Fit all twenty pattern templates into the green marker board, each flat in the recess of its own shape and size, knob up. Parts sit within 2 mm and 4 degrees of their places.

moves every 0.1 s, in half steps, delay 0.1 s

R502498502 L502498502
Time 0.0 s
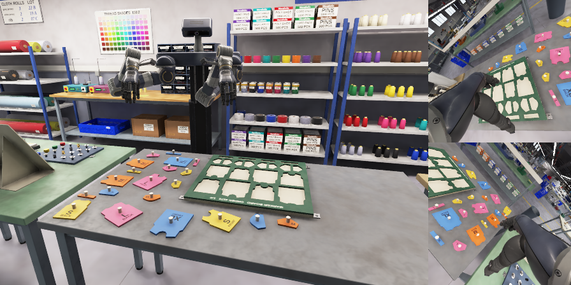C519 R403553569500600500506500400096t515488623i521606624m504606625r487607622l472604602e356547640 L511552545500600500494500600096t515512623i521394624m504394625r487393622l472396602e488558615

R502492502 L502494502
R502478504e500482498 L502480504e500482500
R502464504e500466500 L502464504e500464500
R502454504e500456498 L502454504e500456498
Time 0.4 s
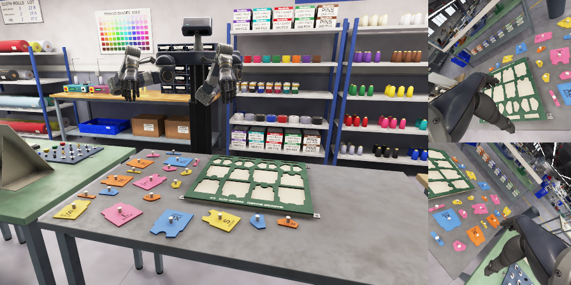C519 R403550569500600500506500400096t515488623i521606624m504606625r487607622l472604602e356545640 L511549545500600500494500600096t515512623i521394624m504394625r487393622l472396602e488556614

R502454504e502460496 L502454504e502458496
R502458502e502462496 L502458502e502460498
R502470500e500468502 L502470502e500468504
R502486502 L502488502e500484504
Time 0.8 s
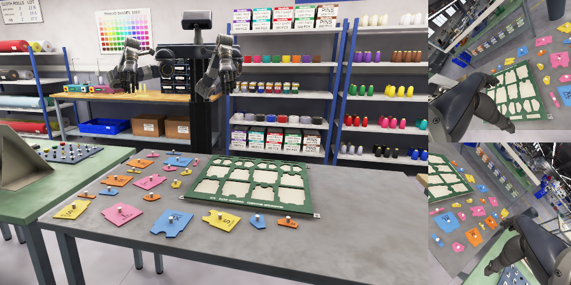C519 R403540569500600500506500400096t515488623i521606624m504606625r487607622l472604602e356536639 L511539545500600500494500600096t515512623i521394624m504394625r487393622l472396602e488547614

hold
hold
hold
hold
hold
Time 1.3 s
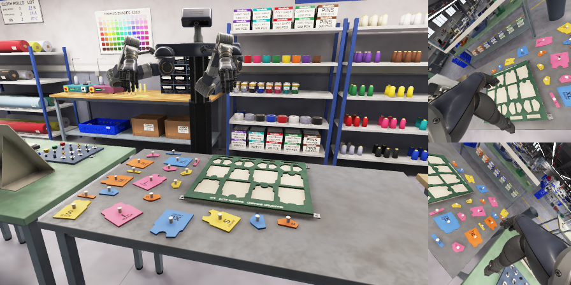C519 R403540569500600500506500400096t515488623i521606624m504606625r487607622l472604602e356533640 L511539545500600500494500600096t515512623i521394624m504394625r487393622l472396602e488545615

B503505497
B508513492
B514522486
B519530482
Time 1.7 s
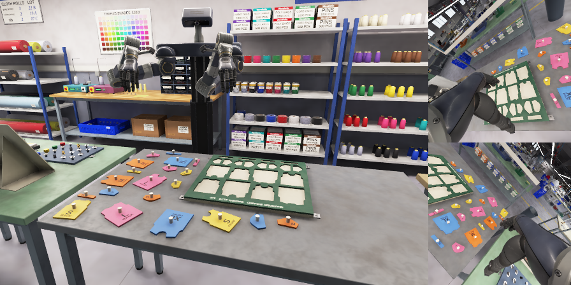C519 R404540568501600500504500400096t515488623i521606624m504606625r487607622l472604602e358533640 L511538543501600500496500600096t515512623i521394624m504394625r487393622l472396602e490545613

B524537477
B528543473
B532548470
B534552467
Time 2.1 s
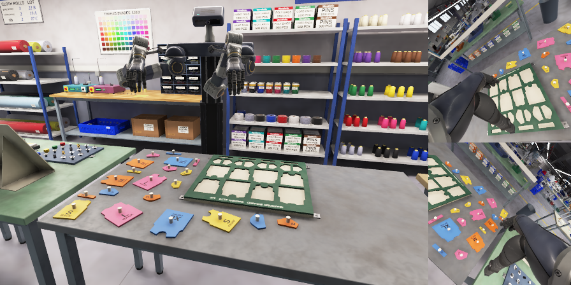C519 R414540563500600500497500400096t515488623i521606624m504606625r487607622l472604602e371533638 L519539529500600500503500600096t515512623i521394624m504394625r487393622l472396602e501545603

B535554466
B536554466
B536553466
R500500502 B534551468
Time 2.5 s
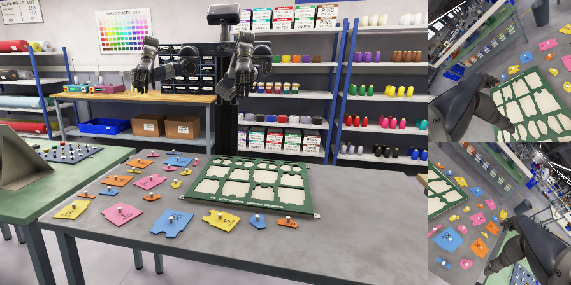C519 R426540555500600500486500401096t515488623i521606624m504606625r487607622l472604602e391533635 L527539511500600500514500599096t515512623i521394624m504394625r487393622l472396602e517545586

B531548470
B528543473
B524536477
B518529482
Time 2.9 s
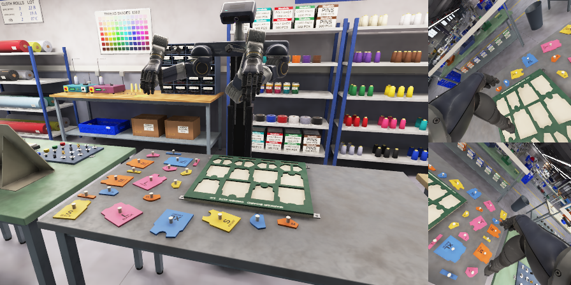C519 R435540547500600500477500403096t515488623i521606624m504606625r487607622l472604602e408534630 L532539494500600500523500597096t515512623i521394624m504394625r487393622l472396602e529545569

B513521487
B508512492
hold
hold
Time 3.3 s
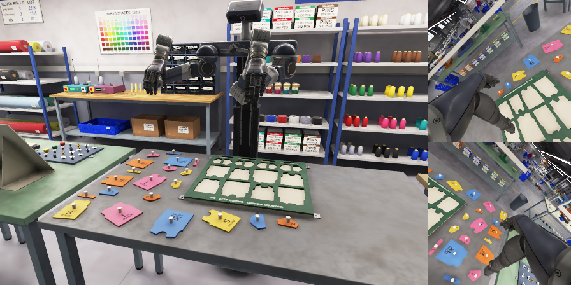C519 R439540544500600500474500403096t515488623i521606624m504606625r487607622l472604602e416534628 L533539487500600500526500597096t515512623i521394624m504394625r487393622l472396602e533545561

hold
hold
hold
hold
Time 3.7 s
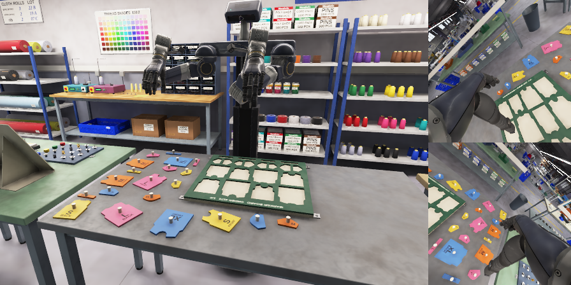C519 R438540545500600500474500403096t515488623i521606624m504606625r487607622l472604602e416534628 L532539488500600500526500597096t515512623i521394624m504394625r487393622l472396602e533545561

hold
hold
hold
hold
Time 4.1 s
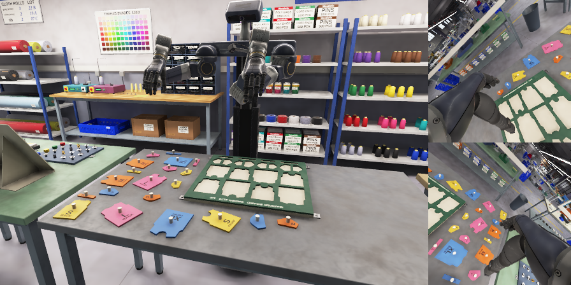C519 R438540545500600500474500403096t515488623i521606624m504606625r487607622l472604602e416533627 L533539488500600500526500597096t515512623i521394624m504394625r487393622l472396602e533545561

E503503
E513514
E524525
E526527
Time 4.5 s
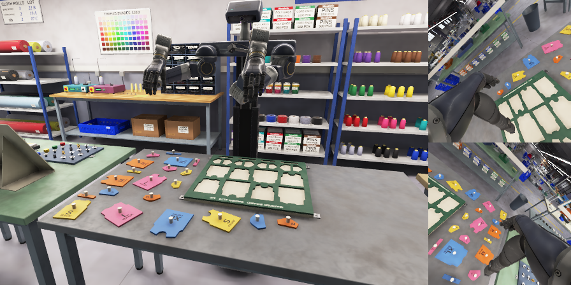C519 R438540545500600500474500403096t515488623i521606624m504606625r487607622l472604602e416534627 L533539488500600500526500597096t515512623i521394624m504394625r487393622l472396602e533545561

hold
hold
hold
hold
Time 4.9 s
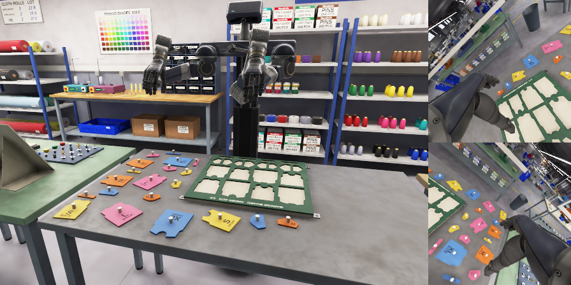C519 R438540545500600500474500403096t515488623i521606624m504606625r487607622l472604602e416534627 L533539488500600500526500597096t515512623i521394624m504394625r487393622l472396602e533545561

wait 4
Li501500500r500507501l500501500
Li502500500m501500500r500533498l502518507
Lm502500500r502561474l505549500
Li502500500r502555453l507562474
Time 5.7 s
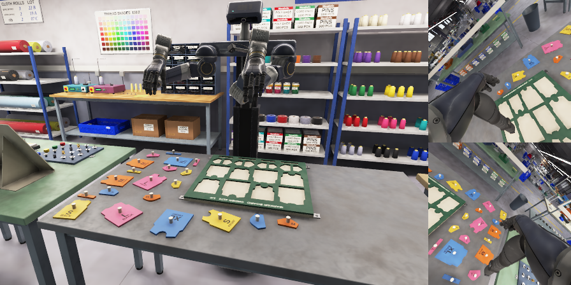C519 R438540545500600500474500403096t515488623i521606624m504606625r487607622l472604602e416534627 L533539488500600500526500597096t515512623i522395624m505394625r487416622l473407607e533545561

Lr504531452l505544455
Lr502507473l503515461
Ll501500480
Lr500500495
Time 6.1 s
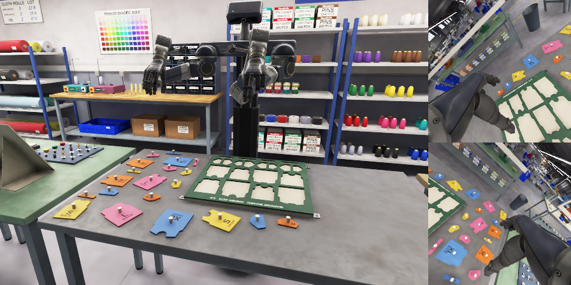C519 R438540545500600500474500403096t515488623i521606624m504606625r487607622l472604602e416534627 L533539488500600500526500597096t515512623i524395624m506394625r490460571l478461565e533545561

Lr500499495l501500496
Ri501500500r500494501l500499500 Ll500500498
Ri502500500m501500500r500467498l502482507
Rm502500500r502438474l505451500
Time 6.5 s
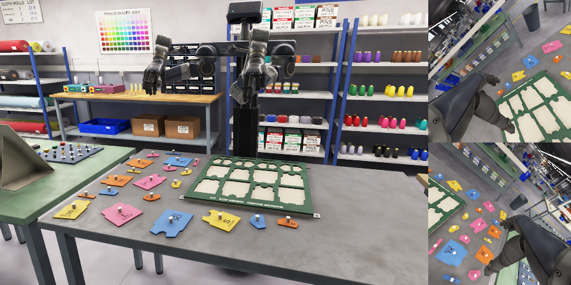C519 R438540545500600500474500403096t515488623i522605624m504606625r487603622l472603603e416534627 L533539488500600500526500597096t515512623i524395624m506394625r490460566l479461560e533545561

Ri502500500m502500500r502445453l507438474
Rr503469452l505456455
Rl503484459
Rr500499491l500499480
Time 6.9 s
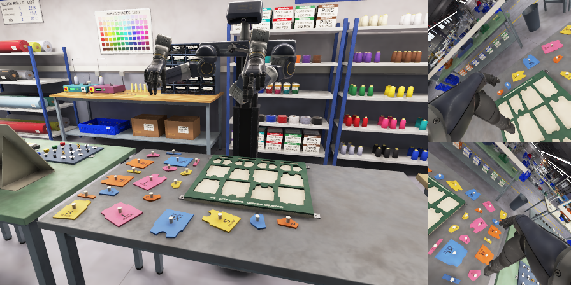C519 R438540545500600500474500403096t515488623i524605624m506606625r490540574l478538572e416534627 L533539488500600500526500597096t515512623i524395624m506394625r490459566l479461560e533545561

Rr500500497
Rr501500498l501500498 L504500501
Rr500500498l501501499 L508500498
Rr500500498 L517502493498496499500
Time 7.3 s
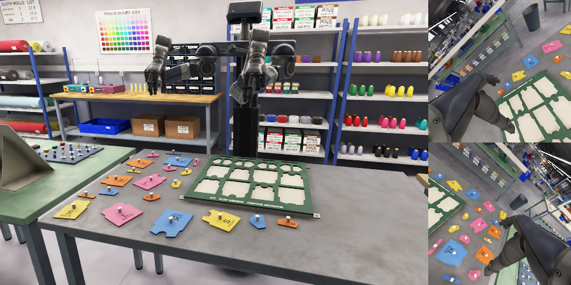C519 R438540545500600500474500403096t515488623i524605624m506606625r490539569l479538561e416533627 L533539488500600500526500597096t515512623i524395624m506394625r490459566l479461560e533545561

L526504489493494498500e517518487
Rr500500498 L535506484491492496500e530528480
Rr500501499 L546508479490490494500e535532478
Rr500501499 L554510477488490495500e541536476
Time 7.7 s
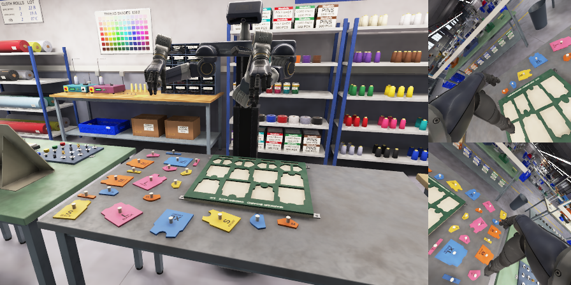C519 R438540545500600500474500403096t515488623i524605624m506606625r490540567l479539560e416533627 L540540483504600494520505598096t515512623i524395624m506394625r490459566l479461560e539550558

L560514476488490493500e550542476
L565520478487488491500e561548479
L569526479487490491500e568554484
L570530483487492491500e575556488
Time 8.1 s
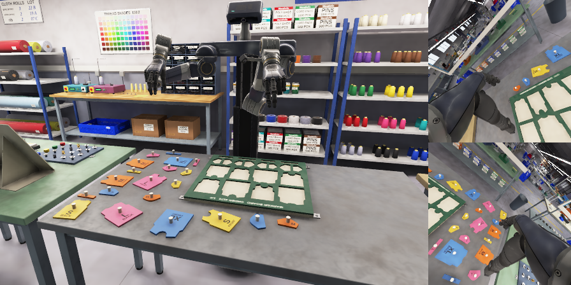C519 R438540545500600500474500403096t515488623i524605624m506606625r490540566l479539560e416533627 L552544478510599486514512598096t515512623i524395624m506394625r490459566l479461560e548558554

L570538489489492491500e582558496
L569546496491494490500e586560506
L565554503494496491500e589558515
L563556510496500493500e589552524
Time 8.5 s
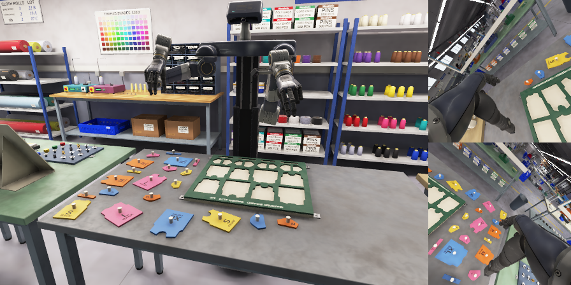C519 R438540545500600500474500403096t515488623i524605624m506606625r490540566l479539560e416534627 L567553476519596479510519598096t515512623i524395624m506394625r490459566l479461560e566571553

L564554514500502492500e583544525
L566548513502502493500e577532525
L570542514504502493500e574524521
L571538518506504492500e571518524
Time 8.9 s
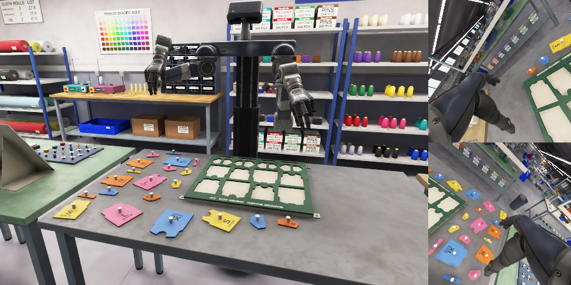C519 R438540545500600500474500403096t515488623i524605624m506606625r490540566l479539560e416534627 L582565478524595479512519598096t515512623i524395624m506394625r490459566l479461560e585581558

L568540523509504494500e566516528
L563542526509504495500e559516534
L556546532510504499500e554516539
L552546538511504501500e549514545
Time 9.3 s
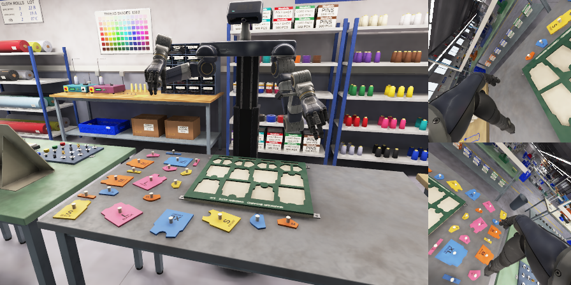C519 R438540545500600500474500403096t515488623i524605624m506606625r490540566l479539560e416534627 L596575483528595484516512598096t515512623i524395624m506394625r490459566l479461560e600585565

L546548539511504501500e544514546
L538546541511504503500e536512548
L530544544510504508500e528512548
L523540546511506509500e521510548
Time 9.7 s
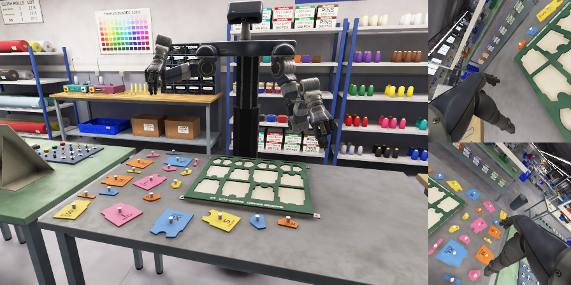C519 R438540545500600500474500403096t515488623i524605624m506606625r490540566l479539560e416534627 L605585492525596491519504598096t515512623i524395624m506394625r490459566l479461560e610588576

L516536545509506510500e516510545
L511534541507504511500e511508542
L507530540508502512500e507506540
L502524537508502512500e501504535
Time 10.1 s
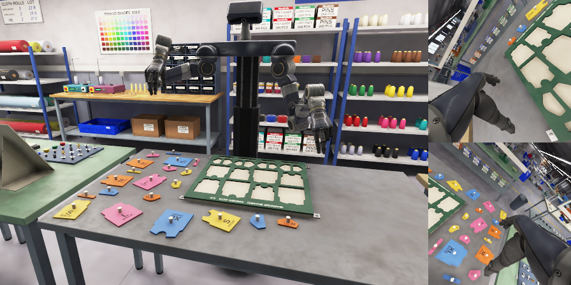C519 R438540545500600500474500403096t515488623i524605624m506606625r490540566l479539560e416534627 L608594502517598496522500597096t515512623i524395624m506394625r490459566l479461560e613591587

L499520534505504511500e500506531
L495516528503504512500e498506530
L494512524503502512500e496504524
L494510522503502512500e495502520
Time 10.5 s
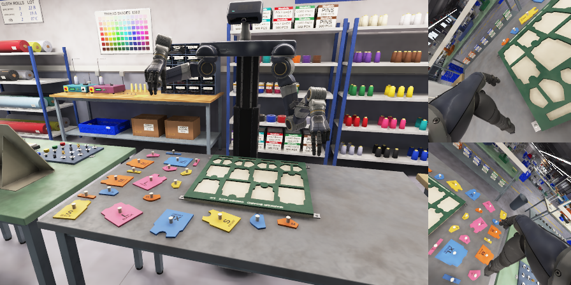C519 R438540545500600500474500403096t515488623i524605624m506606625r490540566l479539560e416534627 L607598509508600499525499597096t515512623i524395624m506394625r490459566l479461560e612592595

L495508518501502510500e496504518
L495504514500502506500e497502513
L495502512500500506500e498502509
L498502509e500500506
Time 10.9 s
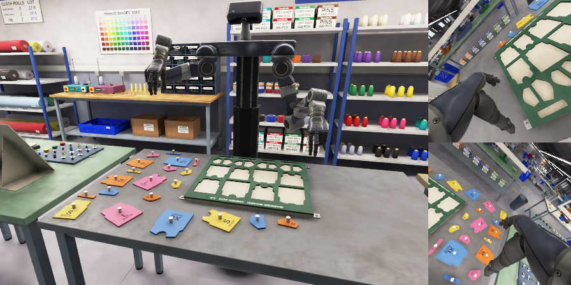C519 R438540545500600500474500403096t515488623i524605624m506606625r490540566l479539560e416534627 L605600512502600500526500596096t515512623i524395624m506394625r490459566l479461560e611593599

L500500506501500502500e501500502
hold
L501500502
hold
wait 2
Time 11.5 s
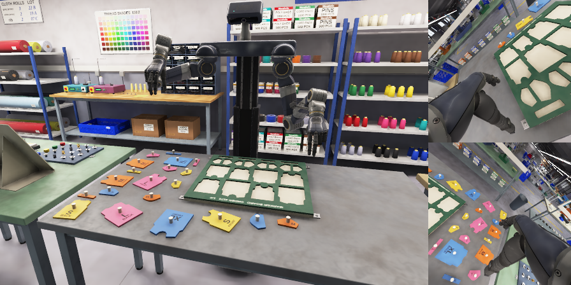C519 R438540545500600500474500403096t515488623i524605624m506606625r490540566l479539560e416534627 L605600513500600500526500597096t515512623i524395624m506394625r490459566l479461560e611593600

hold
L503500503
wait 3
R490498501500490500500t500507501i500490501m500492500 L515498510t500493501i500510501m500508500
R477498500500480500500t500512501i500485501m500488500 L530498521t500488501i500515501m500512500
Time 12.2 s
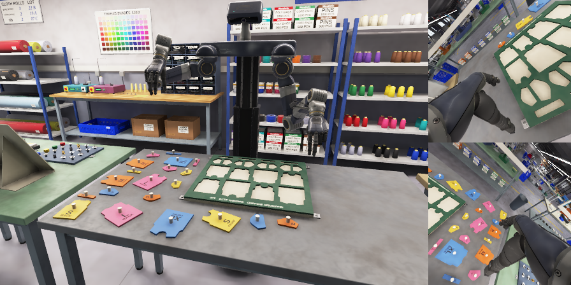C519 R438540545500600500474500403096t515488623i524605624m506606625r490540566l479539560e416534627 L605600513500600500526500597096t515512623i524395624m506394625r490459566l479461560e610593600

R465500501500470500500t500513501i500487500m500488500 L545498529t500488501i500513500m500512500
R454500500500462500500t500513500i500489500m500488500 L557498536t500487500i500511500m500512500e481504507
R443498497498452501500t500513500i500488500m500488500 L562498537t500488500i500512500m500512500e475504500
R435498497498446501500t500513500i500487500m500488500 L557500534t500487500i500513500m500512500e485502500
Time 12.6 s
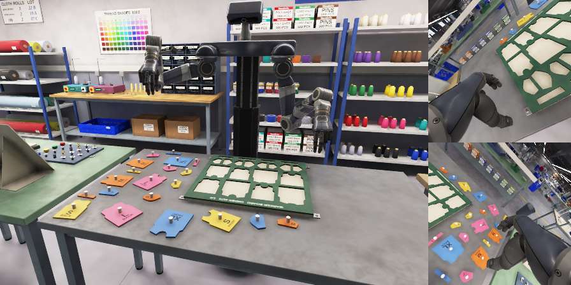C519 R431540544500600501496501400073t515502624i524589625m506592625r490540566l479539560e417537629 L614600519500600500526500597074t515498624i524411625m506408625r490459566l479461560e607594602

R433502497500444500500t500512500i500488500m500488500 L545500527t500488500i500512500m500512500e493500498
R435512497501444502500t500511500i500488500m500488500 L530500521t500489500i500512500m500512500e497502495
R449552497499456502500t500510500i500489500m500488500 L515500510t500490500i500511500m500512500e499500496
R466596499498472501500t500509500i500495500m500489500 L505500505t500491500i500505500m500511500
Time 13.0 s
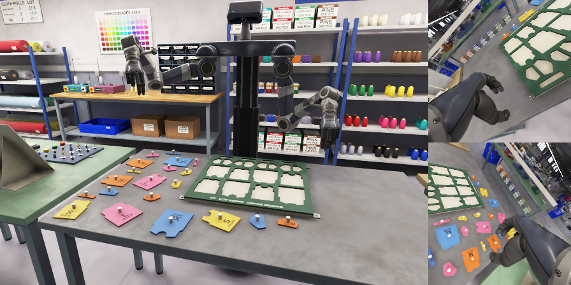C519 R415541543500600501537500407043t515517624i524573626m506577625r490540566l479539560e417535625 L624600525500600500526500597043t515483624i524427625m506423625r490459566l479461560e604594602

R478618502501482502500t500508500i500496500m500495500 Lt500491500i500504500m500505500
R486622502501486502500t500503500m500496500e520558511 Lt500497500m500504500
R492622500498490501500t500499500i500499500m500499500e522556513 Lt500497500
R494624502498494501500t500504499i499497499m500496499r500500498l500500498e525558510 Lt500497499i499503499m500504499
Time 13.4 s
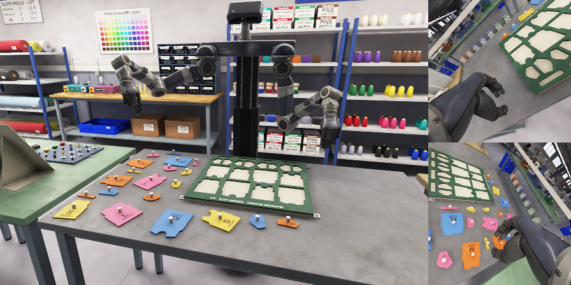C519 R409566543500600500553500415025t515527624i524566626m506567625r490540566l479539560e420547626 L624600525500600500526500597025t515473624i524434626m506433625r490459566l479461560e604594602

R494624502501496502500t500502500i500499500m500499500r500500499l500500499e526554505 Lt500498500i500501500m500501500
R496622501501496502500t500504499i500498499m500498499e527548501
R498612501t500505499i500498500m500498499r500500497l500500498e525542500 Li500499500
R501598502t500499500i500501500m500501500r500500501l500500501e522534498
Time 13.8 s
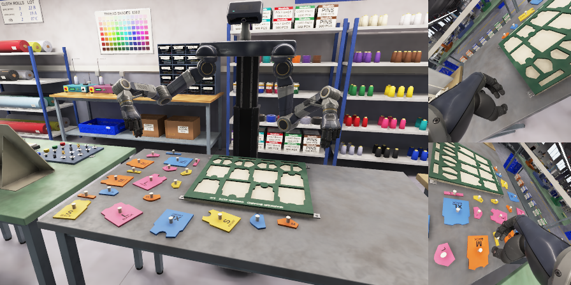C519 R408594542500600500556500417021t515529624i524564625m506564625r490540565l479539559e426559627 L625600525500600500526500597021t515471624i524436625m506436625r490459566l479461560e604594602

R501578502500498500500t500498501
R501562502r500500502
R501544502
R502528501
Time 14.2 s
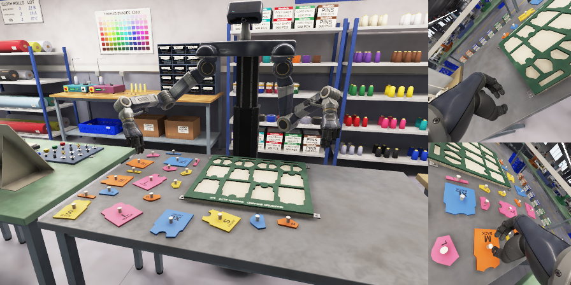C519 R408613543500600501557500418022t515528624i524565625m506565625r490540566l479539560e430565626 L625600525500600500526500597022t515472625i523435625m506435625r490459566l479461560e604594602

R502516501
R502506501
hold
R501498502
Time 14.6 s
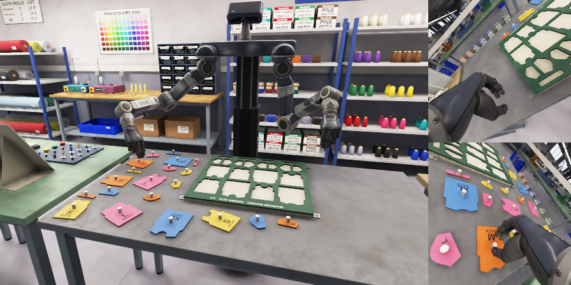C519 R408617542500600500557500418022t515528625i524565625m506565625r490540566l479539560e431567626 L625600525500600500526500597022t515472625i523435625m506435625r490459566l479461560e604594602

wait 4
R503496503
hold
hold
hold
